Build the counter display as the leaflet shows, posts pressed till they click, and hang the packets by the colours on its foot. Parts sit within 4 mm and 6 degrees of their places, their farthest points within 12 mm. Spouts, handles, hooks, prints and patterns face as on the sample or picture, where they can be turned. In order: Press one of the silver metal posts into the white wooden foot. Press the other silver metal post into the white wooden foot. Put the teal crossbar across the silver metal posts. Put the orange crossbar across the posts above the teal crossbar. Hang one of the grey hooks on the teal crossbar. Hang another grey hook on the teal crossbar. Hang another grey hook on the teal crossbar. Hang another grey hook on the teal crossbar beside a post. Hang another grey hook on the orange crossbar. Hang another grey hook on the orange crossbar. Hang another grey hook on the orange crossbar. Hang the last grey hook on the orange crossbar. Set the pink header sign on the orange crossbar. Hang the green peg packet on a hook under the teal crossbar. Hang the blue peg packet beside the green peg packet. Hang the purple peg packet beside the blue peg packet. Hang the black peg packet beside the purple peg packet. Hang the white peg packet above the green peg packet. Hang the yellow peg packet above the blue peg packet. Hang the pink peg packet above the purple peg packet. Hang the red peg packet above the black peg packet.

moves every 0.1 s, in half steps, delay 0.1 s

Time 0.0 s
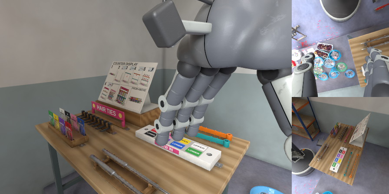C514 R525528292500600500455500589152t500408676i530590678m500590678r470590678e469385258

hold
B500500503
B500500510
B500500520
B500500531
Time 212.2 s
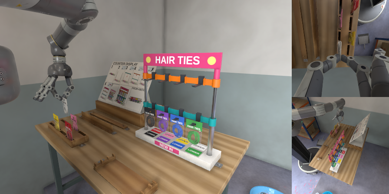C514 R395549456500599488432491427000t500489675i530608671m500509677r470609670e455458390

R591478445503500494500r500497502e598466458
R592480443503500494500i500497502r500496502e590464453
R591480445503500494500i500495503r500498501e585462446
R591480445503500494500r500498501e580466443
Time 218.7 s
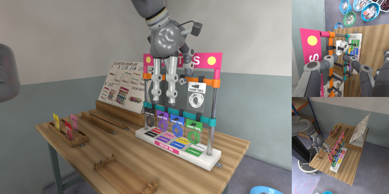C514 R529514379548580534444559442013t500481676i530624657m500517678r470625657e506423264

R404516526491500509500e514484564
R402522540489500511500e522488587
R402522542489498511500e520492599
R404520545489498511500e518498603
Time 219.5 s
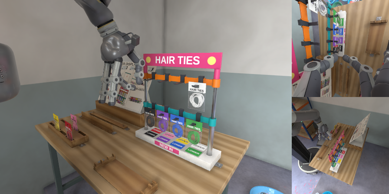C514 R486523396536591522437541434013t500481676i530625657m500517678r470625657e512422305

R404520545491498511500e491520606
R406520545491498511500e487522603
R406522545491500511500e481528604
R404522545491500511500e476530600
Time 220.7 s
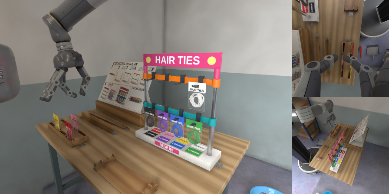C514 R422537425514599499432509428013t500481676i530625657m500517678r470625657e488442368

R406522545493500511500e438540561
R406522543491500511500e432542558
R406522543491500511500e429542554
R406522543493498511500e428540548
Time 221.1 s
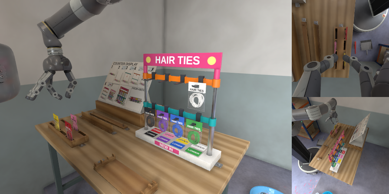C514 R401542434506599491431498428013t500481676i530625657m500517678r470625657e473451381

R417534538493498511500e433546540
R436552530493500511500e444554531
R461562519495500509500e468556518
R485560508497500506500
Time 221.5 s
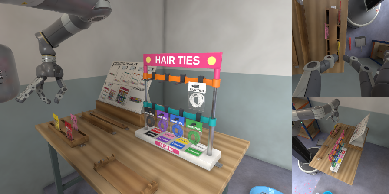C514 R386553441499599484432488428013t500481676i530625657m500517678r470625657e460462389

R500554502500500504500
R502548500
R502542500
R502534500e500526500
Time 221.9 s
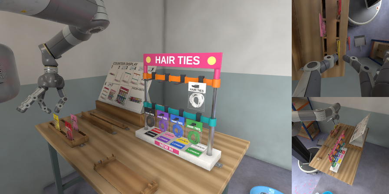C514 R386564441498599484432486428013t500481676i530625657m500517678r470625657e458468389

R502524500
hold
hold
hold
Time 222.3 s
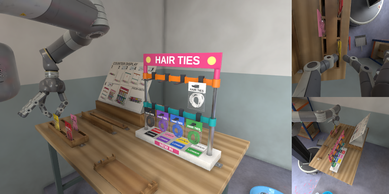C514 R386567441497599484432487428013t500481676i530625657m500517678r470625657e459471389

R500500500
Rt500504500m500497500
Rm500496500
Rt500504500
Rt500504500m500496500
Rt500504500m500496500
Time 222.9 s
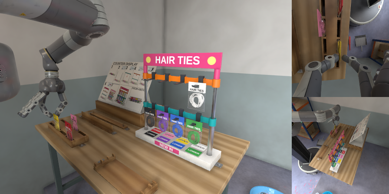C514 R386567441497599484432487428006t500484676i530625657m500513678r470625657e459471389

Rt500504500m500496500
Rt500504500m500496500
Rt500501500m500499500
Rt500504498i500497503m500493497r500498501
Rt500508496i500495505m500487493r500495505
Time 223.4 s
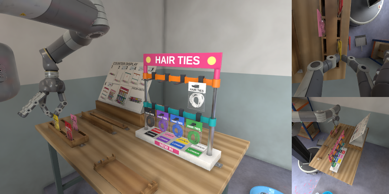C514 R386567441497599484432487428000t500488676i530624657m500510678r470625657e459471389

R500498500t500510495i500493506m500483492r500491507
R500484500i500492506r500491507
R500466498t500510496i500492506r500492506
R502450498i500492506r500492505
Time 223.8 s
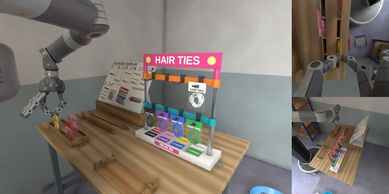C514 R386564441497599484432487428000t500489675i530616664m500509677r470614666e459468389

R502438500i500492505r500492505e506464497
R506424497i500492505r500493504e513458494
R519418490500500498500i500492505r500492505e524448487
R553436478502500496500i500492505r500493504e547450476
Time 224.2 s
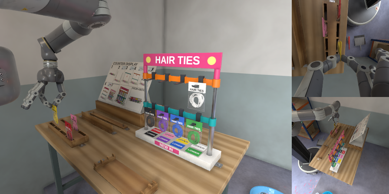C514 R387550441498599485432487428000t500489675i530607670m500509677r470605671e463459387

R583464466505500495500i500492505e573462461
R597476462505500493500e583470452
R598478460505500493500
R596480459505500493500i500499500r500498501
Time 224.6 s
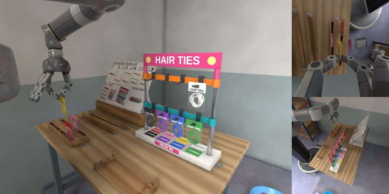C514 R405541433502599489432493427000t500489675i530599675m500509677r470599675e480451377

R598480460505500493500e568464440
R600480460505502493500e566472436
R597480462505502493500i500498500e561466431
R595478461505500493500e553464430
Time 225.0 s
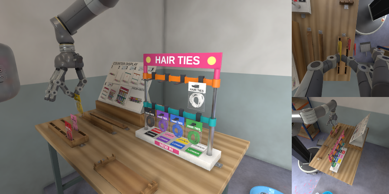C514 R427537424507600494431500428000t500489675i530598675m500509677r470598675e495443362

R596478459505500493500i500497501r500499500e549466425
R598480460505500493500e546468423
R598480460505500493500e540468420
R595478461505500493500r500498501e537468416
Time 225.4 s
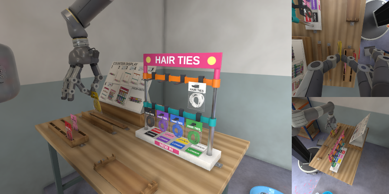C514 R448532416512599499431507428000t500489675i530594676m500509677r470597676e506436344

R595478461505502493500e531470415
R598480460505502493500e527472413
R598480460505500493500e521472412
R595478461505500493500e517476411
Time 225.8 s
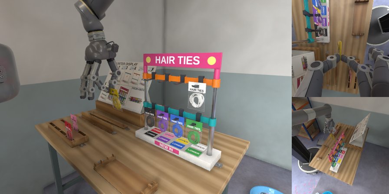C514 R470528407517599503432514429000t500489675i530594676m500509677r470595676e512430324

R595478461505500493500e513480413
R596480459505502493500e509482412
R598480460505502491500e505484414
R595480463507500493500e498486419
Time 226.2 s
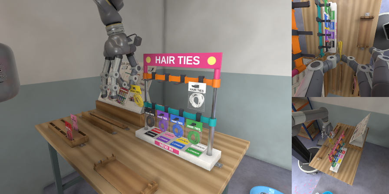C514 R491523398522597508432521430000t500489675i530594676m500509677r470595677e514426304

R591482467505500493500e497490425
R586488474
R575494483502502496500
R557496493
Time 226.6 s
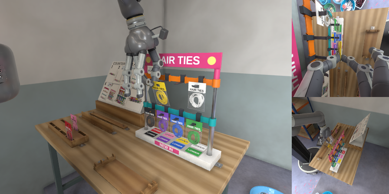C514 R511519392526596511433526430000t500489675i530594676m500509677r470595677e513425291

R539498497e502506486
R518498500
R504500500
hold
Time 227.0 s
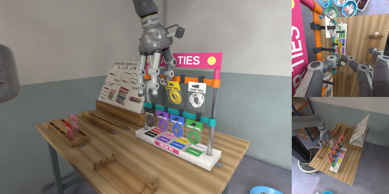C514 R518519391527596511433527431000t500489675i530594676m500509677r470595677e513426289

hold
R507500509
R512500516500500498500
R514502518505500495500
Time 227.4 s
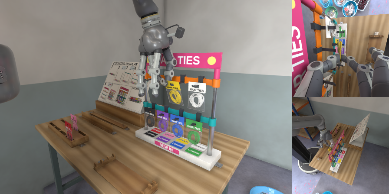C514 R519519392527596511433527431000t500489675i530594676m500509677r470595677e514426291

R514502516511500489500
R515502512516500484500
R513504512521500480500e505512478
R510504513523500479500
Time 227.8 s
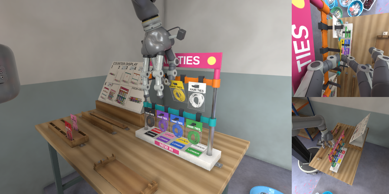C514 R523520396536591520436539434000t500489675i530594676m500509677r470595677e514427289

R510504513523500479500
R509502509518498482500
R503500506513498490500
R502500502507500495500
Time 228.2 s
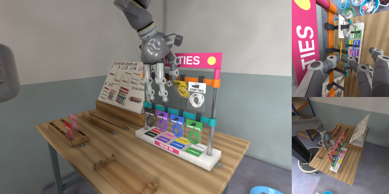C514 R525520399548581533443557441000t500489675i530594676m500509677r470595677e515429286

hold
hold
hold
Rt500507497m500488495
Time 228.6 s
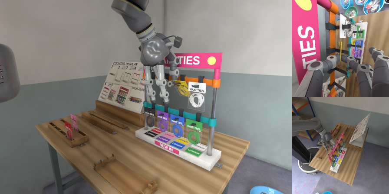C514 R525520399549580534444559442000t500489675i530594676m500509677r470595677e515429286

Rt500502499m500496499
Rt500499500m500501500
Rt500498500m500502500
Rt500497500m500503500
Rt500496500m500504500
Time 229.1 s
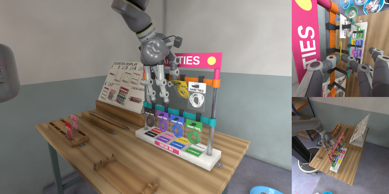C514 R525520399549580534444559442001t500487676i530594676m500511678r470595677e515429286

Rt500494500i500514493m500505500r500514492
Rt500496500i500517491r500517491
Ri500517490r500517490
Ri500516489r500515489
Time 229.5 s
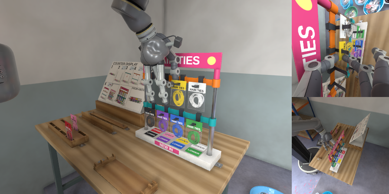C514 R525520399549580534444559442011t500482676i530607670m500516678r470609669e515429286

R500498500i500514490r500511491
R498490500i500510492r500510492
R496480498i500505495r500506495
R491476489e494490485
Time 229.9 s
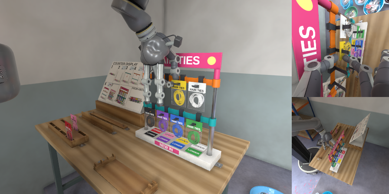C514 R525519399549580534444559442012t500482676i530622659m500517678r470623659e514427285

R484478480
R468482466r500501499
R451488460i500501500e485482472
R428502481495500505500e495486511
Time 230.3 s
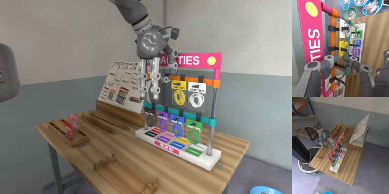C514 R520514393549580535444559442012t500482676i530624657m500517678r470624657e511424280

R414516512491500511500e505492559
R407526535486500512500e511498592
R404528543486500512500e509506608
R406526545486500512500e504510611
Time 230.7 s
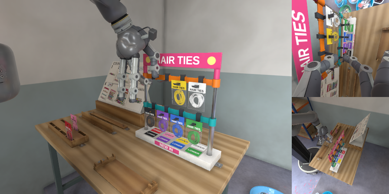C514 R501518396543586529440551438012t500482676i530625657m500517678r470625657e513423297

R408526545486500514500e499514609
R406528547486498514500e495522606
R406528547488498515500e491528604
R408528545488498515500e486530599
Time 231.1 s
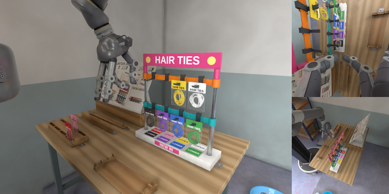C514 R479524406534592520436538433012t500482676i530625657m500517678r470625657e512427321

R408526543486500512500e480532598
R408526545486500512500e474536598
R408528545488498515500e471536589
R408528545488498515500e465538586
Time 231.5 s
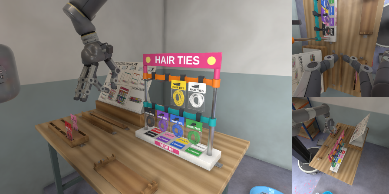C514 R459530416525596510433525430012t500482676i530625657m500517678r470625657e506435343

R408526545488500515500e461542584
R408528545488500513500e456542581
R408528545488498513500e452544577
R408528545488498515500e449542570
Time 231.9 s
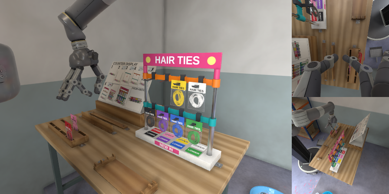C514 R438537425515599500431511428012t500482676i530625657m500517678r470625657e496444361

R408528543488500515500e446544566
R410528543488500513500e442546561
R414532544490500513500e438550559
R429548536490498513500e450554544
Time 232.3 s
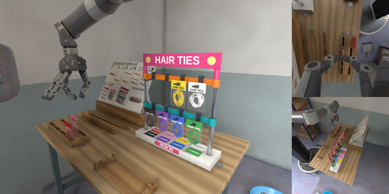C514 R418543435505599490431496428012t500482676i530625657m500517678r470625657e482454376

R451564522493498511500e462554532
R478566511495500507500e482554516
R496558503497500506500
R502550500
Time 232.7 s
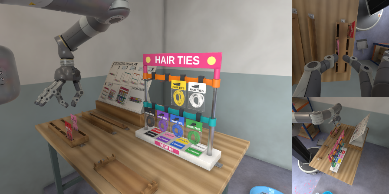C514 R408556439498599484432487428012t500482676i530625657m500517678r470625657e476465381

R502544498
R500536500
R500530500
R500518500
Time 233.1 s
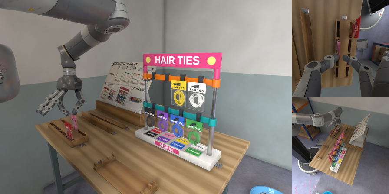C514 R408565439498599484432487428012t500482676i530625657m500517678r470625657e475469381

hold
hold
hold
hold
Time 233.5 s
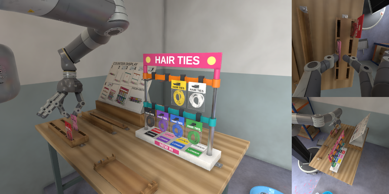C514 R408567439497599484432487428012t500482676i530625657m500517678r470625657e475470381

hold
Rt500504500m500496500
hold
Rt500504500m500496500
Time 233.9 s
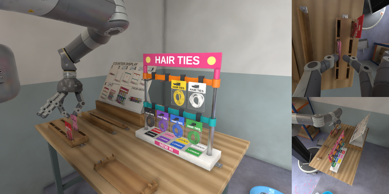C514 R408567439497599484432487428009t500483676i530625657m500515678r470625657e475470381

Rt500504500m500495500
Rt500504500
Rt500504500m500495500
R500492500t500499500m500499500
